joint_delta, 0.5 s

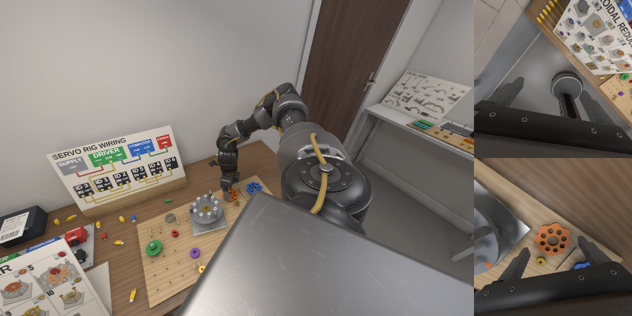R joints 80 68 -121 92 -50 -5 -81, 400 -539 56, 0 0 -100, 26 -97 0, 94. L joints 131 40 -122 96 -84 30 139, 521 360 445, 0 0 -100, 0 -100 0, 110. Torso joints 851. Base. Head -60 42. Camera 92 -72 754, 37 -64 -67, -87 -50 0

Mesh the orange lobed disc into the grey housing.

R468484499476531501495500 L500499500499500500500500 B500500500
